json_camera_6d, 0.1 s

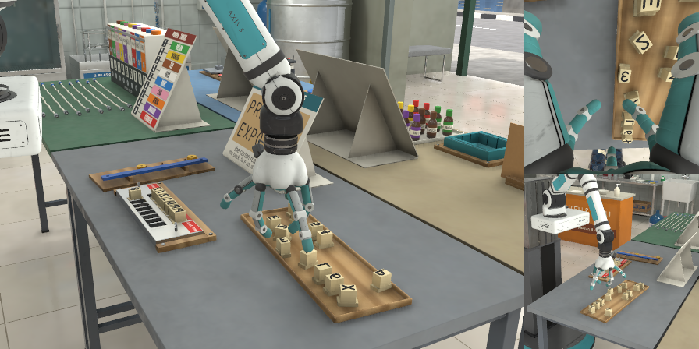R 30 96 1061, -2 94 35, 86 19 -47, 158, tips 0 -119 127, 112 -36 129, 15 21 147, -69 95 130, -25 -8 147. Base. Camera 530, 0 -94 -34
{"arm": {"position": [0.030, 0.096, 1.061], "rotation": [0.506, -0.290, 0.812, 0.862, 0.191, -0.469], "gripper": 0.158, "thumb": [0.000, -0.119, 0.127], "index": [0.112, -0.036, 0.129], "middle": [0.015, 0.021, 0.147], "ring": [-0.069, 0.095, 0.130], "little": [-0.025, -0.008, 0.147]}, "base": [0.000, 0.000, 0.000]}

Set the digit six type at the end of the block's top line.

{"arm": {"position": [0.071, 0.113, 1.020], "rotation": [0.513, -0.292, 0.807, 0.858, 0.183, -0.479], "gripper": 0.158, "thumb": [0.000, -0.119, 0.126], "index": [0.112, -0.036, 0.130], "middle": [0.015, 0.021, 0.147], "ring": [-0.068, 0.094, 0.130], "little": [-0.026, -0.008, 0.147]}, "base": [0.000, 0.000, 0.000]}
